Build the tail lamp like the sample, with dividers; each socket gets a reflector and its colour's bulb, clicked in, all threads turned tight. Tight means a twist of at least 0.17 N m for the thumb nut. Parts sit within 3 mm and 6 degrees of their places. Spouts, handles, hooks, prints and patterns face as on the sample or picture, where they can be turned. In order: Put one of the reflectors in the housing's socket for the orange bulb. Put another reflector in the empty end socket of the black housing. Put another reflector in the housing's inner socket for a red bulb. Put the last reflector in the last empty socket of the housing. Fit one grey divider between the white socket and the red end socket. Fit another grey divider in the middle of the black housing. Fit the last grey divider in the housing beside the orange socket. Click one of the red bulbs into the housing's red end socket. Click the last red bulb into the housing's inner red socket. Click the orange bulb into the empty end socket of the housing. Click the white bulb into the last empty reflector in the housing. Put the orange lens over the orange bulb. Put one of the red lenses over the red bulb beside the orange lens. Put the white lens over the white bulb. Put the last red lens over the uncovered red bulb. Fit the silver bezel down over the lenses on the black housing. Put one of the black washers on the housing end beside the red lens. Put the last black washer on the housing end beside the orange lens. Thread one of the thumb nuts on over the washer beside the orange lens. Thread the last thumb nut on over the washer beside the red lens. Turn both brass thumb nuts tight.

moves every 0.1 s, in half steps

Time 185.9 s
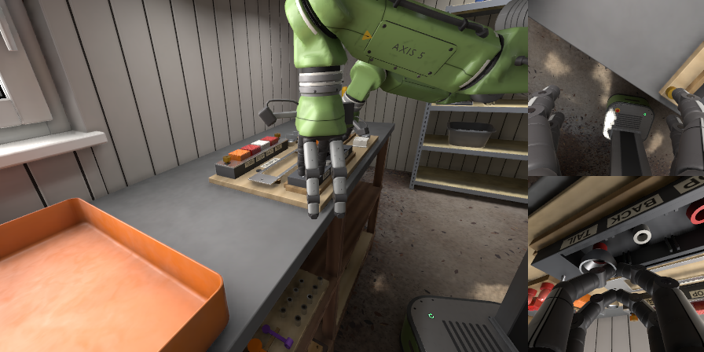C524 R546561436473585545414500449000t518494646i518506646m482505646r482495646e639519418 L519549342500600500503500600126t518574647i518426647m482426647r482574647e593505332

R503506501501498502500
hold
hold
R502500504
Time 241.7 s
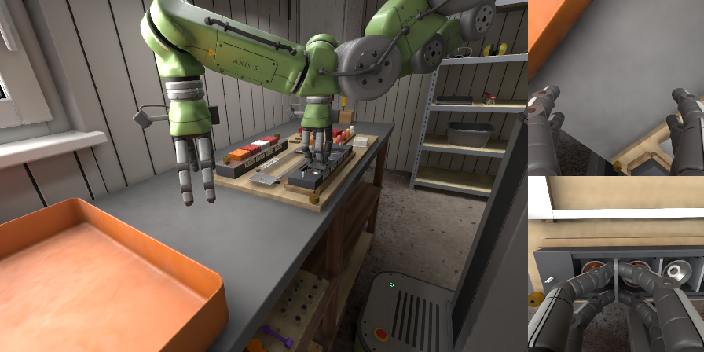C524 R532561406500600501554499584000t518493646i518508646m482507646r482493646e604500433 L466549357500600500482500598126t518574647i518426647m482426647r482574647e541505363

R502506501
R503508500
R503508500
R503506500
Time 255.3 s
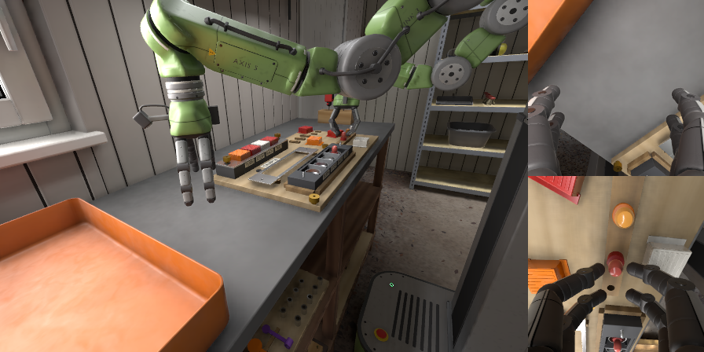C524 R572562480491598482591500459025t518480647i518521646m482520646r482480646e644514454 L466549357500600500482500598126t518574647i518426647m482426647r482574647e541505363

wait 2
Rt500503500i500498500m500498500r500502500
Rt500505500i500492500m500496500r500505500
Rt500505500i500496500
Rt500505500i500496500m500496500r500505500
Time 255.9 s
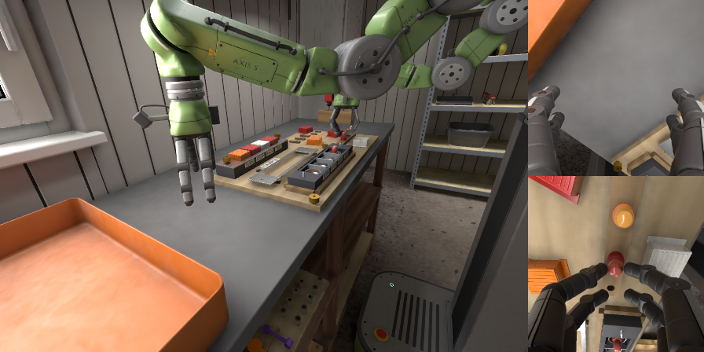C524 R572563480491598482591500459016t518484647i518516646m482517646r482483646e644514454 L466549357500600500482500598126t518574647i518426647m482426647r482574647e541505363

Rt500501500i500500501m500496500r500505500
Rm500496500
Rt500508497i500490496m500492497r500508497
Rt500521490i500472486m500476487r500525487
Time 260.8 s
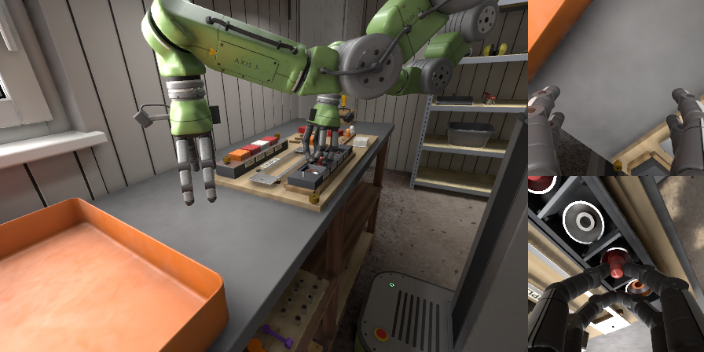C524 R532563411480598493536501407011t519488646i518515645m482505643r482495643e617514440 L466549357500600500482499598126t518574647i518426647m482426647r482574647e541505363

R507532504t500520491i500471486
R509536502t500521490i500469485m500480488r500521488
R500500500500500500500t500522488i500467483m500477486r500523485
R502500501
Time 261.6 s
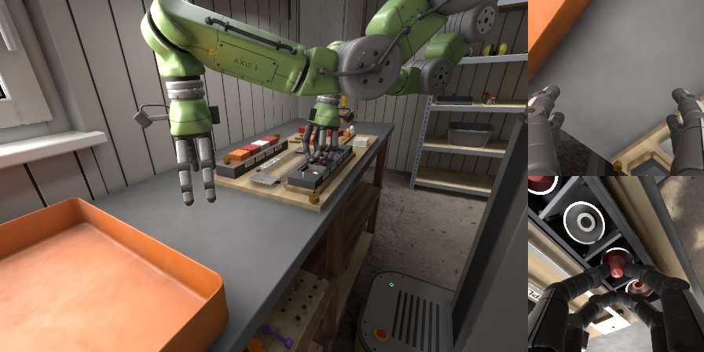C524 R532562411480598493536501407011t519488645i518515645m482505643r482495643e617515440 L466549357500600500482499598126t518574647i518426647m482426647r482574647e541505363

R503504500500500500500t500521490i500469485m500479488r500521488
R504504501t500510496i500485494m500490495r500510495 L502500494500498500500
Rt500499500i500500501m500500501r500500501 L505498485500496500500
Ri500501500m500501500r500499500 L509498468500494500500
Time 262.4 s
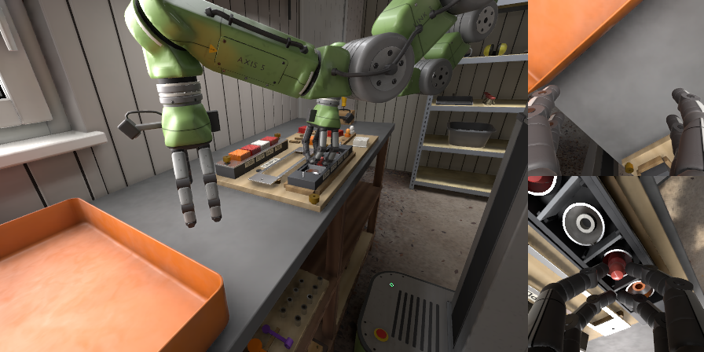C524 R532563411481598493536500407018t519485646i518519646m482508643r482492644e617515440 L468549342500600501470499596126t518574647i518426647m482426647r482574647e542505357

R503496500i500504500m500510502r500490502 L516496435499486502500
R503488500i500501500m500509502r500491502 L514498454497490500500
R503478503i500499501m500506502r500494502 L509498471498492499500
R506464511500504500500 L505498485
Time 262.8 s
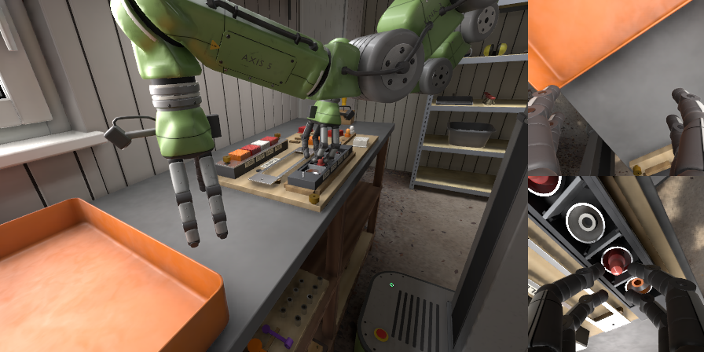C524 R533560412481598493536500407025t519480646i518521647m482519646r482481646e617514440 L471549331500600500462500592126t518574647i518426647m482426647r482574647e543505352

R515452523500508500500t500500501i500499500
R528460548500518500500
R541482572500528500500r500499500
R549496584500534500500
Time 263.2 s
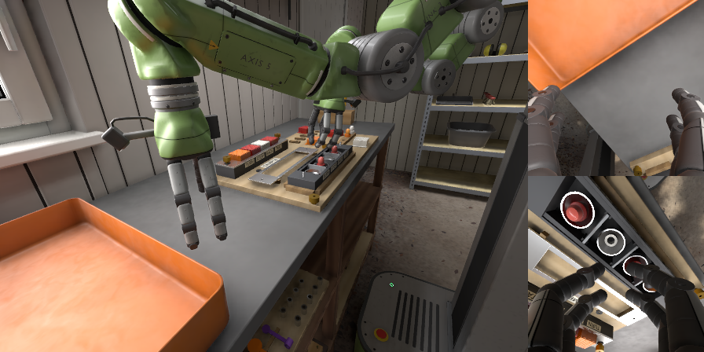C524 R539553423479598496521500402025t519480647i518520646m482519646r482480647e622515443 L471549330500600500462500592126t518574647i518426647m482426647r482574647e543505352

R551500588501536498500
R551500588501536498500
R548500586500536500500 L503498500
R548502586501536498500
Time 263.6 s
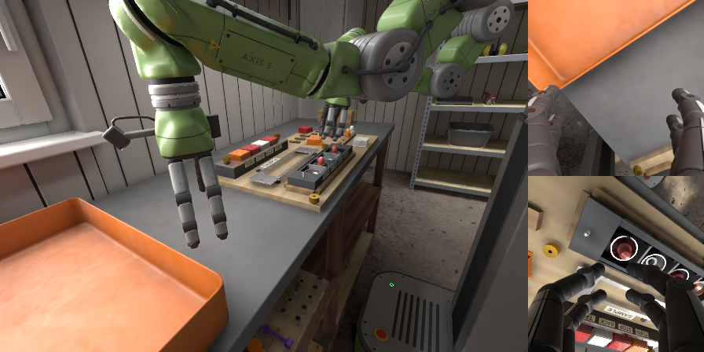C524 R548553440479598500497500400025t519480647i518520646m482519646r482480647e633518449 L471549331500600500462500592126t518574647i518426647m482426647r482574647e543504352

R549502587501536498500
R551500588501536498500
R551500588501536498500
R549500587500536500500
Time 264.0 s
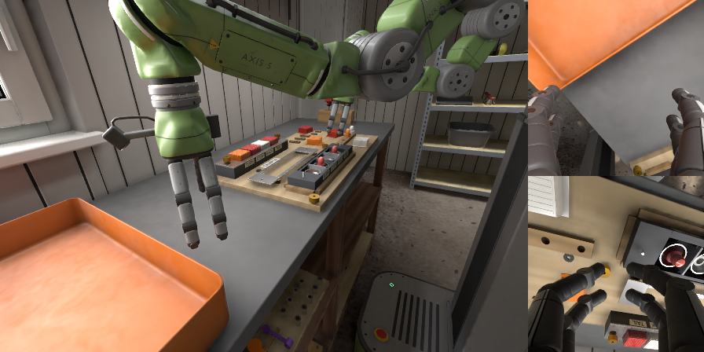C524 R560553462480598506468499405025t519480647i518520646m482519646r482480647e643519451 L471549330500600500462500592126t518574647i518426647m482426647r482574647e543504352

R549500587500536500500
R549500587503536500500
R548500589503538500500
R548502589501538498500
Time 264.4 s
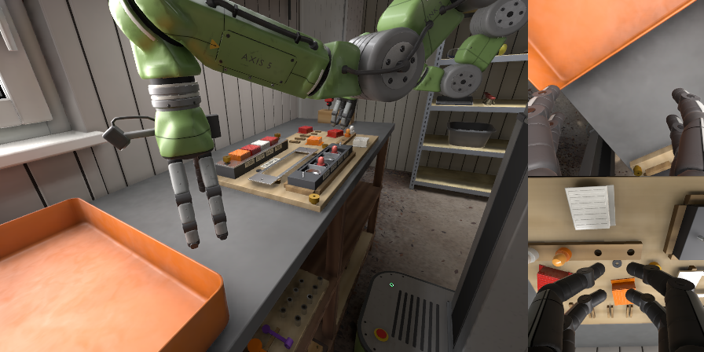C524 R570553481482598511443499418025t519480647i518520646m482519646r482480647e649520451 L471549330500600500462500592126t518574647i518426647m482426647r482574647e543504352

R549502587501536498500
R546502582501532498500
R541506572501530498500
R528512548503520500500
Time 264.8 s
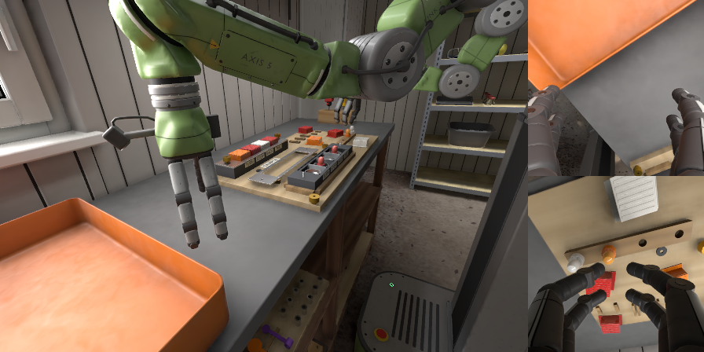C524 R579554497486598515426499433025t519480647i518520646m482519646r482480647e649520451 L471549330500600500462500592126t518574647i518426647m482426647r482574647e543504352

R513518522503508500500
R505516507
hold
hold
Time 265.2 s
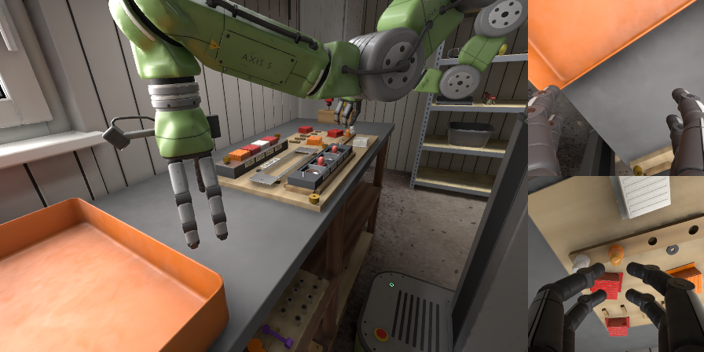C524 R579557498487598516425500434025t519480647i518520646m482519646r482480647e650520450 L471549330500600500462500592126t518574647i518426647m482426647r482574647e543504352

R503506500
R503514500
R503518500
R502520501
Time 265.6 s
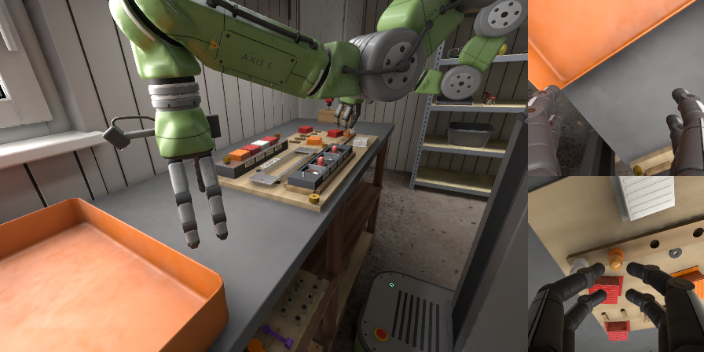C524 R579560498487598516425500434025t519480647i518520646m482519646r482480647e650521450 L471549330500600500462500592126t518574647i518426647m482426647r482574647e543504352

R502518501
R503514500
hold
R503502500
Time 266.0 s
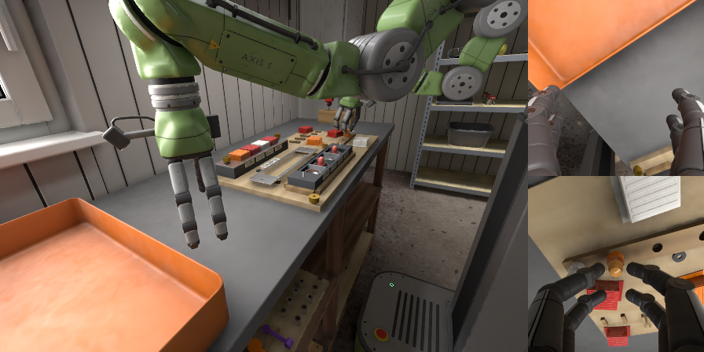C524 R579563498487598516425500434025t519480647i518520646m482519646r482480647e651521450 L471549330500600500462500592126t518574647i518426647m482426647r482574647e543504352

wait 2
Rt500504499i500498500m500498500r500503500
Rt500506499i500496500m500496500r500505500
Rt500505500i500496500
Rt500504500i500496500m500496500r500505500
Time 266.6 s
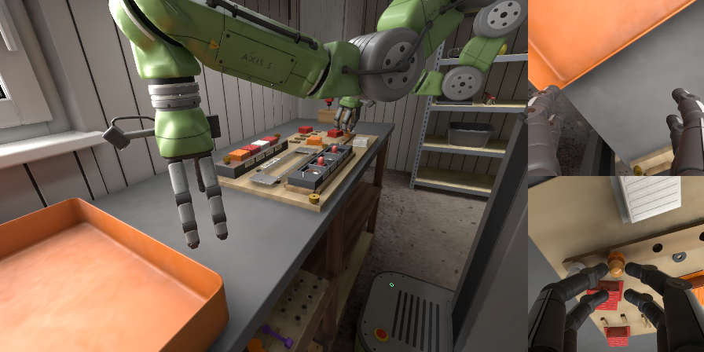C524 R579563498487598516425500434017t519485646i518518646m482517646r482484647e651521450 L471549330500600500462500592126t518574647i518426647m482426647r482574647e543504352

Rt500504500i500496500m500496500r500505500
Rt500499500i500500501m500496500
Rt500507497i500490496m500492497r500509496
Rt500519491i500472486m500475487r500525486
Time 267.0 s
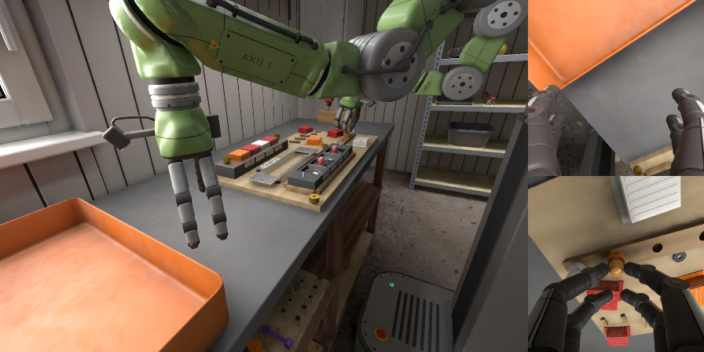C524 R579563498487598516425500434015t519485647i518516647m482512646r482489646e651521450 L471549330500600500462500592126t518574647i518426647m482426647r482574647e543504352

Rt500530483i500459474m500464475r500536475
Rt500527484i500462476m500471480r500529480
Rt500527486i500463478m500473483r500527483
Rt500525486i500464479m500474484r500525484
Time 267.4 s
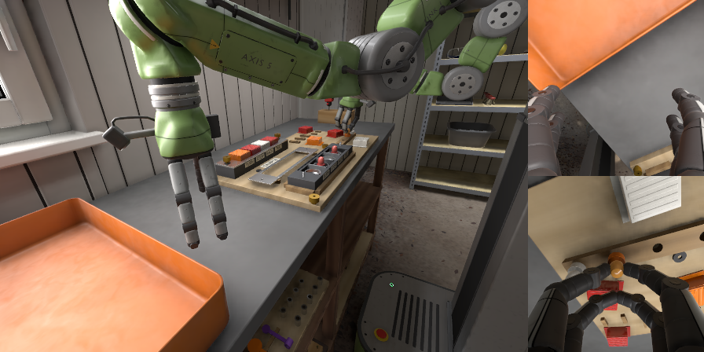C524 R579563498487598516425500434011t519488645i518515646m482505642r482496642e651521450 L471549330500600500462500592126t518574647i518426647m482426647r482574647e543504352

Rt500524487
R503498500i500465480m500475485r500524485
R503488500t500523488i500466481r500524486
R503472500
R498452496
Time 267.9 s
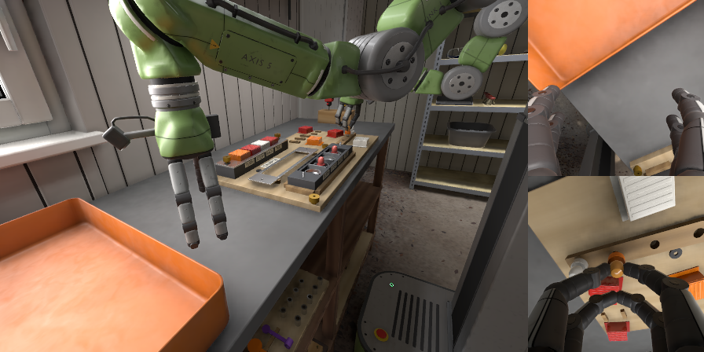C524 R579560498486598516425500434011t519488646i518515646m482506643r482496643e651521450 L471549330500600500462500592126t518574647i518426647m482426647r482574647e543504352

R493438486m500476486r500523486
R480440462500502500500i500467482m500477486
R467454437t500522489
R457476418498504499500
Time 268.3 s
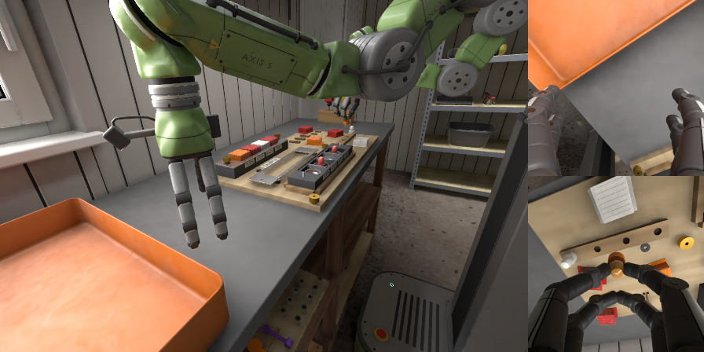C524 R573547488487598517424501435011t519488646i518515646m482506643r482496643e647519452 L471549330500600500462500592126t518574647i518426647m482426647r482574647e543504352

R451492410497506500500
R449498409499506502500i500468483m500478487r500522487
R449500406499504502500
R449500406499504502500
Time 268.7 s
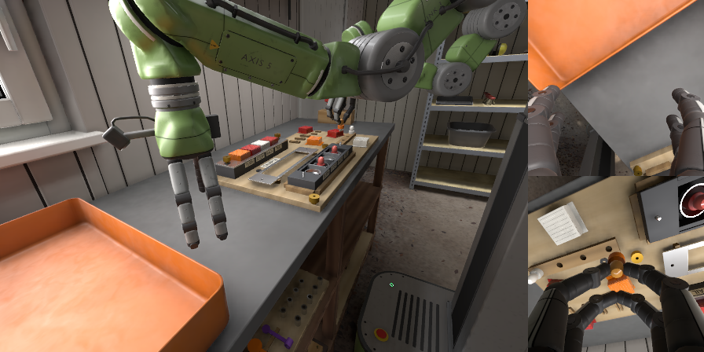C524 R562547467487598517421501438011t519488646i518515646m482506643r482496643e641518452 L471549330500600500462500592126t518574647i518426647m482426647r482574647e543504352

R449500406499506502500
R449500406t500521490i500469484m500479488r500521488
R449500406497504500500
R449498406497506500500
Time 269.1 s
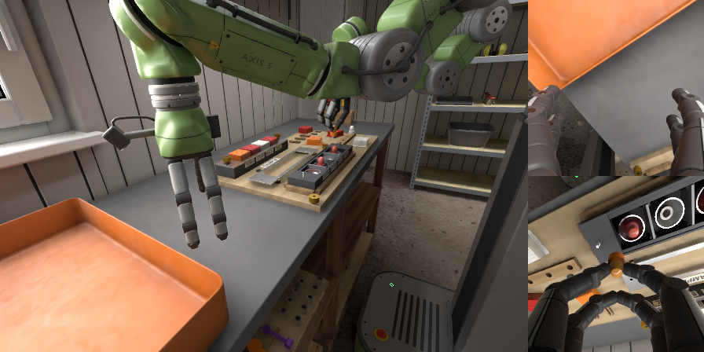C524 R550547447489598518419501442011t519488646i518515646m482506643r482496643e629517448 L471549330500600500462500592126t518574647i518426647m482426647r482574647e543505352

R449498406499506502500r500520488
R450498407499504502500t500520490i500470485
R450498407499504502500m500480489r500519489
R449498406499504502500i500471485
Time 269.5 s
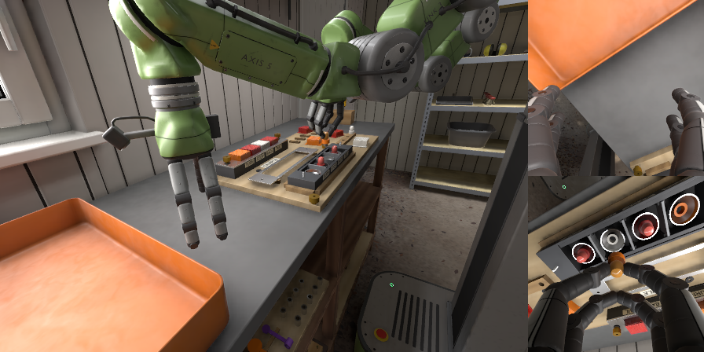C524 R539547426489598519416501445011t519488646i518515646m482506643r482496643e616513440 L471549330500600500462500592126t518574647i518426647m482426647r482574647e543505352

R448500408499504502500
R451506413496504502500
R457514421496504502500
R470532443
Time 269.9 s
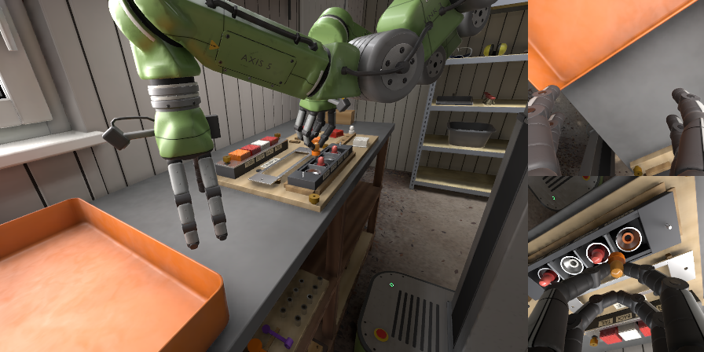C524 R528550407490598518415501448011t519488646i518515646m482506643r482496643e604506429 L471549330500600500462500592126t518574647i518426647m482426647r482574647e543505352

R482548466499502502500
R493546486t500519491m500481490r500518490
R498532499497500503500
R500516503
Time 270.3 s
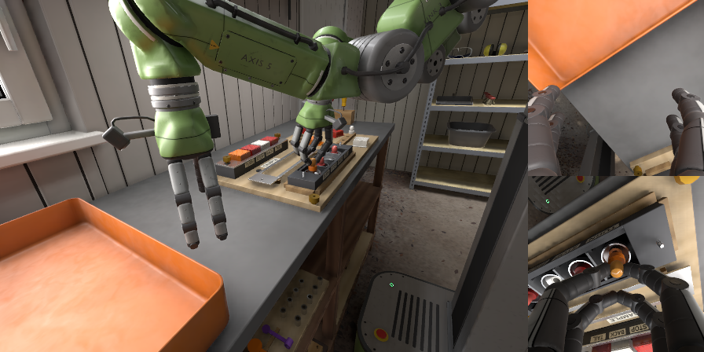C524 R526558404490598518414500448011t519488646i518515646m482506643r482496643e602505427 L471549330500600500462500592126t518574647i518426647m482426647r482574647e543505352

R503504503
Ri500472486
hold
R502500501
R503504503m500482490
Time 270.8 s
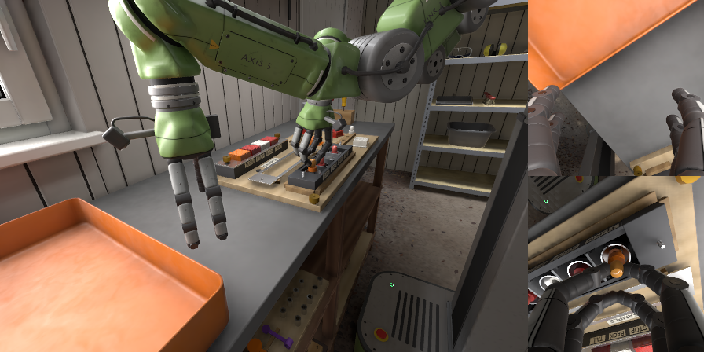C524 R526559404489598518414500448011t519488646i518515646m482506643r482496643e602506427 L471549330500600500462500592126t518574647i518426647m482426647r482574647e543505352

R505506504
R505508504
R504510501
R503510500
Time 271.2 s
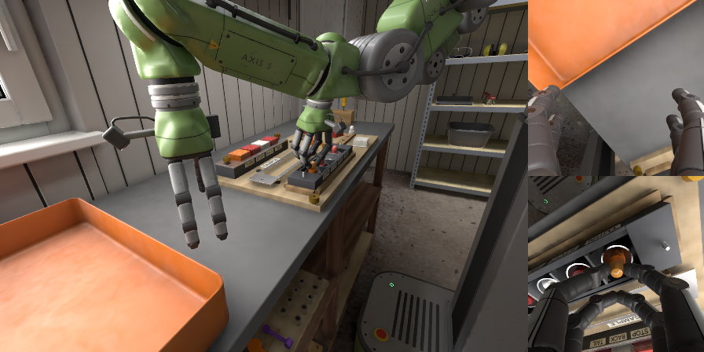C524 R527561404489598518414500448011t519488646i518515646m482506643r482496643e603506428 L471549330500600500462500592126t518574647i518426647m482426647r482574647e543505352

R503510500
R504510501
R506512502
R506516502
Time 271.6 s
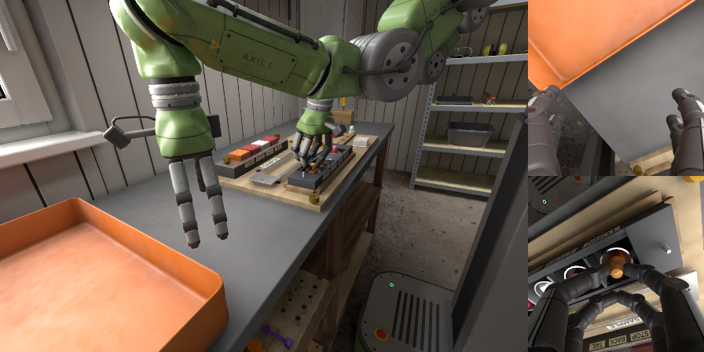C524 R526562404489598517414499448011t519488646i518515646m482506643r482496643e603506428 L471549330500600500462500592126t518574647i518426647m482426647r482574647e543505352

R506520502
R507524504i501472486m500481489
R507528504t500520490i500471486m500480489r500519489
R509532505t500521490i500470485m500479488r500520488
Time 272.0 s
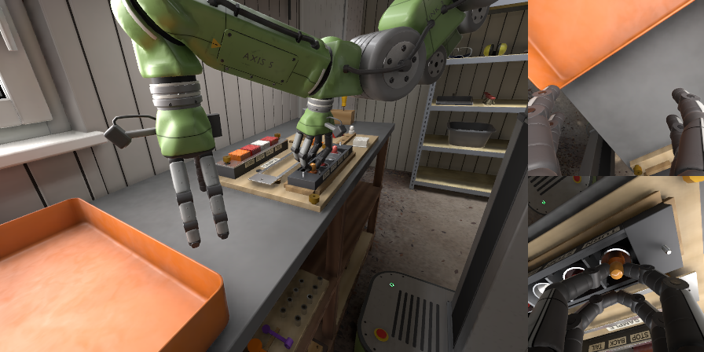C524 R526563404488598517414499448011t518488646i518514645m482506643r482496643e602506428 L471549331500600500462500592126t518574647i518426647m482426647r482574647e543504352

R509536505t500523489i500469484m500477487r500522487
R509540505t500525487i500466481m500474484r500525484
R500500500500500500500t500526486i500464480m500472482r500527482
Ri500465480
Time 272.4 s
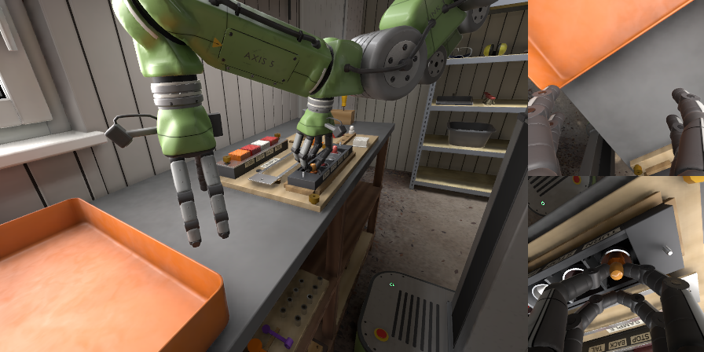C524 R526563404489598515414498448011t518488645i518514645m482506643r482496643e602506428 L471549331500600500462500592126t518574647i518426647m482426647r482574647e543504352

Ri500464479m500473482
Ri500466480
hold
hold
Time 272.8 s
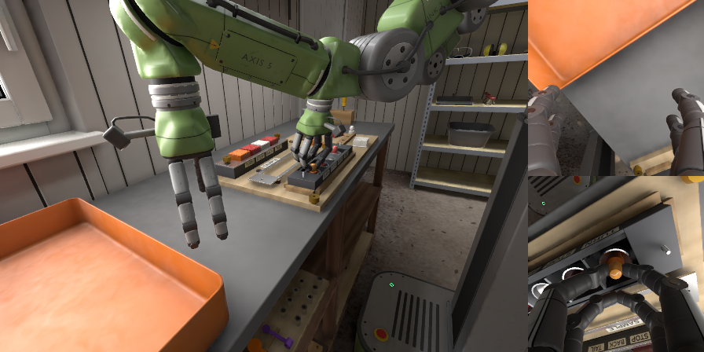C524 R526563404489598516414498448011t518487646i518513645m482506643r482496643e603507428 L471549330500600500462500592126t518574647i518426647m482426647r482574647e543505352

R502504501t500519492i500476489m500481490r500518490
Rt500504498i500494498m500495498r500505498
Rt500499500i500501500m500501500r500499500
R502504501t500499500i500501500m500501500r500499500
Rt500499500i500502500m500501500r500499500
Rt500499500i500502500m500502500r500498500
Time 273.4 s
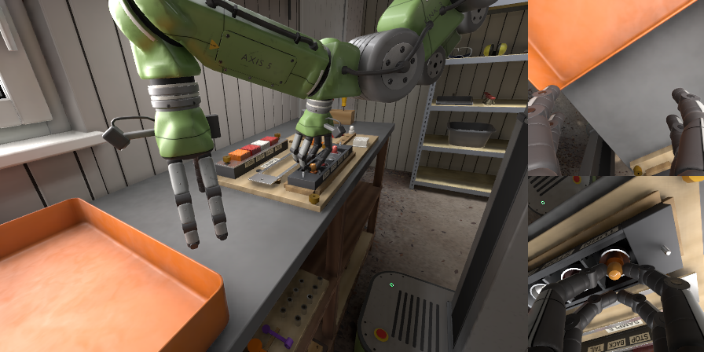C524 R526563404489598516414499448016t518483646i518515645m482508644r482494643e603507428 L471549330500600500462500592126t518574647i518426647m482426647r482574647e543505352

Rt500497500i500504500m500503500r500497500
R503494500t500497499i500502500
R503484500
R506472502t500499500i500501500m500506501r500493501
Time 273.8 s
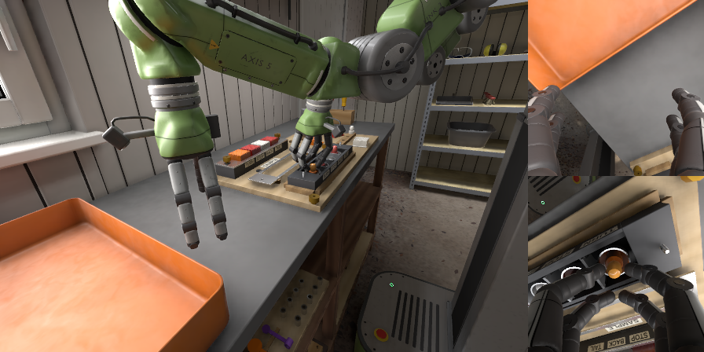C524 R526562404488598516414498448021t518480646i518518645m482511644r482491644e603506428 L471549330500600500462500592126t518574647i518426647m482426647r482574647e543505352

R513456516i500502501m500508502r500491502
R521446534502504501500r500491502
R539462562504508501500i500502501m500505502r500494502
R553486585504510501500m500503501
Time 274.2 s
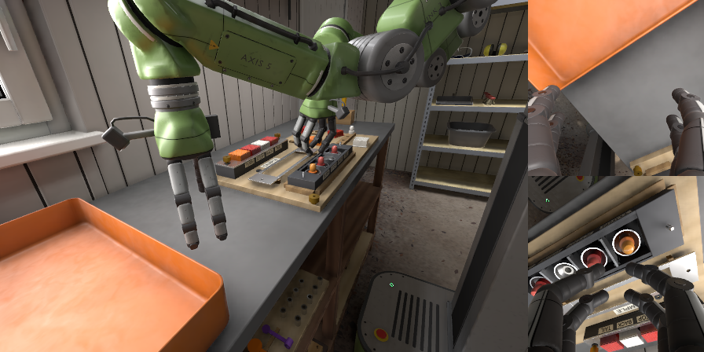C524 R530553411488598517413498451023t518480646i518519646m482518646r482482646e607509431 L471549330500600500462500592126t518574647i518426647m482426647r482574647e543505352

R560498596506512502500r500498501
R560500596507512501500
R560500596507512501500m500501500
R560500596507512501500
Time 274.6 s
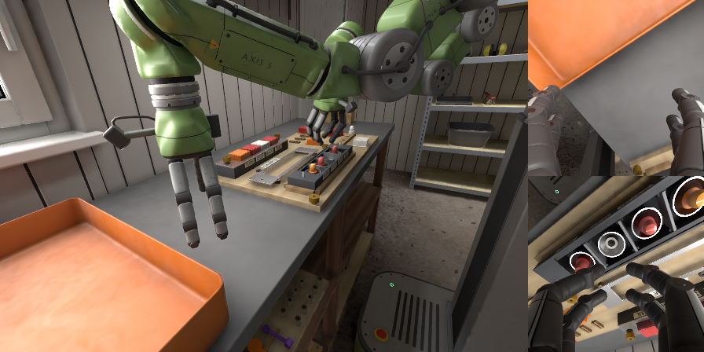C524 R542552432487597522409498458024t518480646i518520646m482520647r482480646e620516441 L471549331500600500462500592126t518574647i518426647m482426647r482574647e543505352

R560502596507512501500
R558502598507512501500
R558500598507512501500
R560500596507512501500
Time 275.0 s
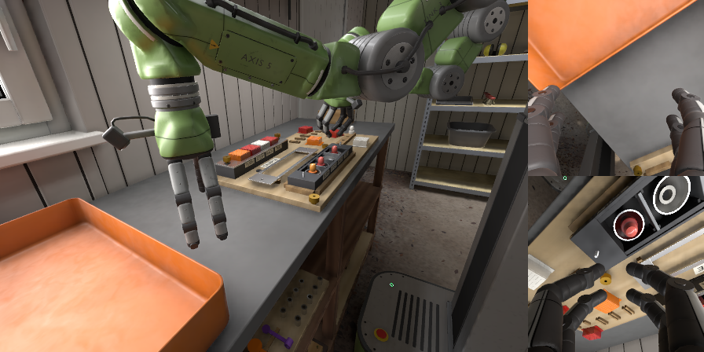C524 R555553453488596526406498466024t518480646i518520646m482520647r482480646e634520448 L471549330500600500462500592126t518574647i518426647m482426647r482574647e543504352

R560500596507512501500
R560502596507512501500
R560502596507512501500
R558500598507512501500
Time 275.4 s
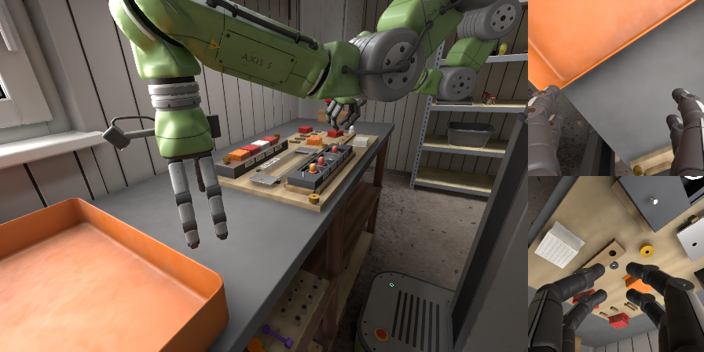C524 R567553473489595531404498474024t518480646i518520646m482520647r482480646e646522451 L471549330500600500462500592126t518574647i518426647m482426647r482574647e543504352

R558500598507512501500
R560500596507514501500
R560500596507512501500
R558500595507512501500
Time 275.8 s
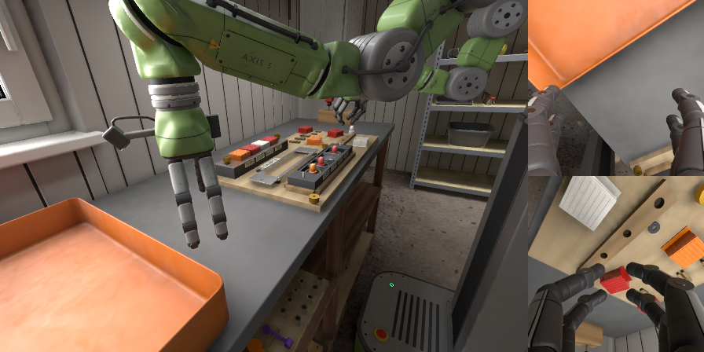C524 R579553494491593535402498482024t518480646i518520646m482520647r482480646e653522449 L471549330500600500462500592126t518574647i518426647m482426647r482574647e543504352

R555504587507512498500
R547506574507510498500
R531514547
R513520522
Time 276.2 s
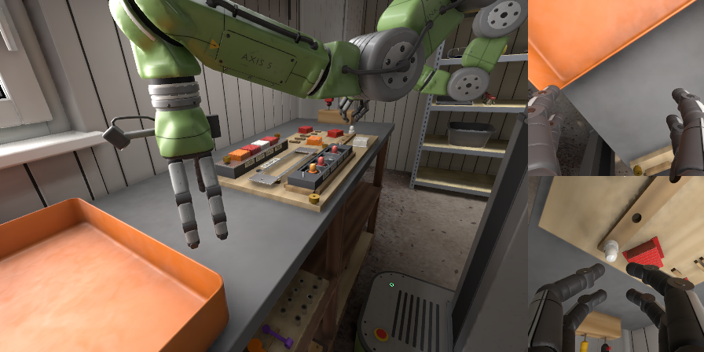C524 R588554509494592539401499488024t518480646i518520646m482520647r482480646e654522448 L471549330500600500462500592126t518574647i518426647m482426647r482574647e543504352

R505516507
hold
hold
hold
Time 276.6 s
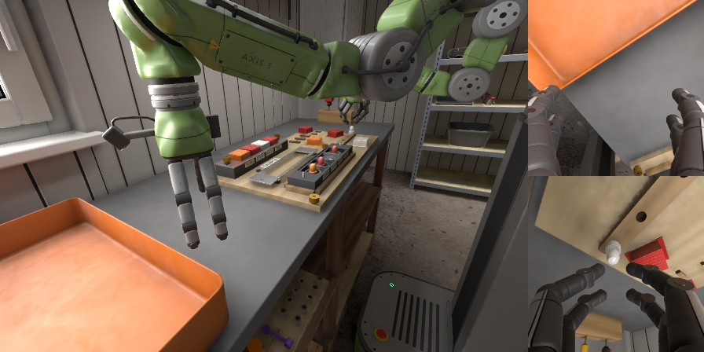C524 R588556510494592539401499488024t518480646i518520646m482520647r482480646e655522447 L471549330500600500462500592126t518574647i518426647m482426647r482574647e543504352

R506506502
R507512504500502500500
R506518502
R504520501
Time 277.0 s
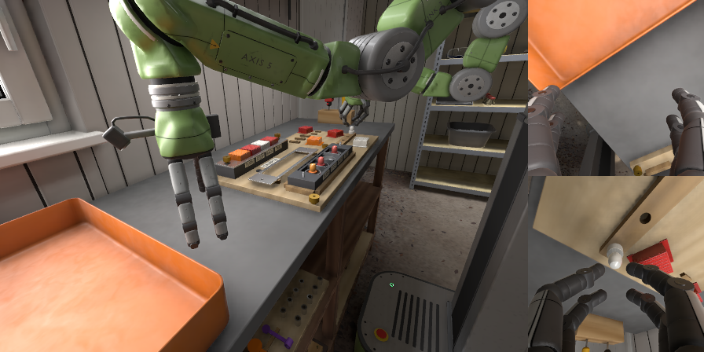C524 R589559510495592540401499489024t518480646i518520646m482520647r482480646e655523447 L471549330500600500462500592126t518574647i518426647m482426647r482574647e543504352

R503518500
R503514500
R503508500
hold
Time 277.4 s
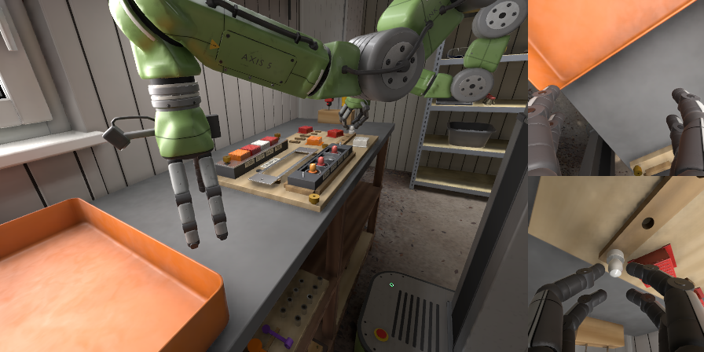C524 R589562510495592540401499489024t518480646i518520646m482520647r482480646e656523446 L471549330500600500462500592126t518574647i518426647m482426647r482574647e543504352

hold
Rt500502500i500498500m500497500r500502500
Rt500504500i500496500m500495500r500505500
Ri500495500
Rt500504500i500495500m500495500r500505500
Rt500504500i500495500m500495500r500505500
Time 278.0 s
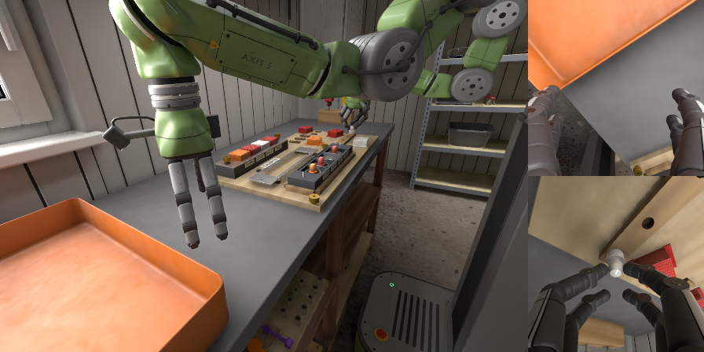C524 R589562510495592540401499489016t518484646i518516647m482515647r482485647e656523446 L471549330500600500462500592126t518574647i518426647m482426647r482574647e543504352

Rt500499500i500499500m500499500r500501500
Rt500512494i500480491m500482491r500518491
Rt500525486i500464477m500466478r500534478
Rt500531481i500457469m500461471r500539471
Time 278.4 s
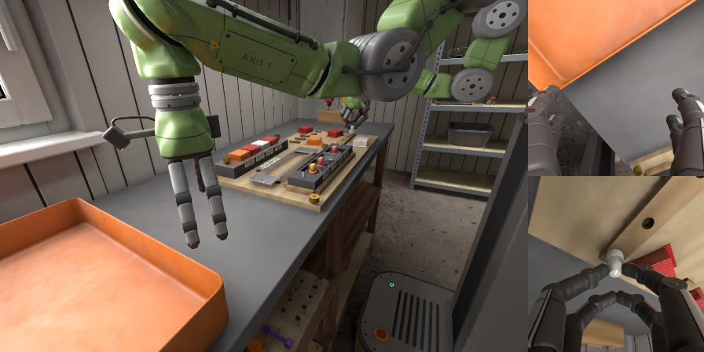C524 R589562510495592540401499489011t518486645i518513645m482505642r482495642e656523446 L471549330500600500462500592126t518574647i518426647m482426647r482574647e543504352

Rt500531481
Rt501533480i500456468m500465473r500535473
Ri500455467m500464473r500536473
Rm500464472
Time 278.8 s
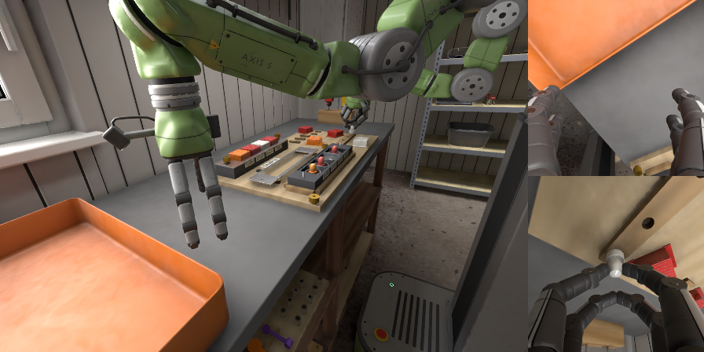C524 R589562510495592540401499489010t519487645i518513645m482505642r482496642e656523446 L471549330500600500462500592126t518574647i518426647m482426647r482574647e543504352

R503498500t500532480r500536472
R503488500
R503474500
R498452496
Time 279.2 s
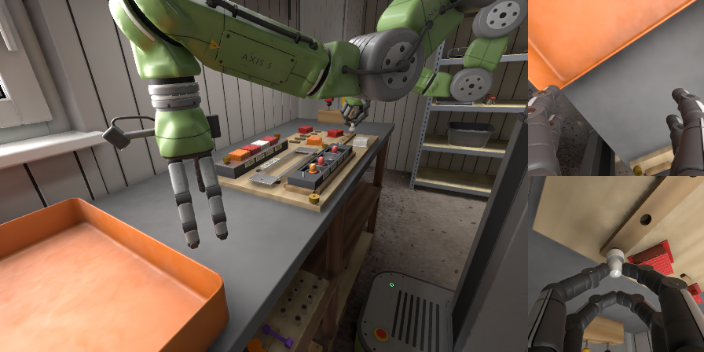C524 R589558510495592540401499489010t519487645i518513645m482505642r482496642e656523447 L471549330500600500462500592126t518574647i518426647m482426647r482574647e543504352

R495436488
R482440463501498498500
R470454440501494498500
R459474422500492500500
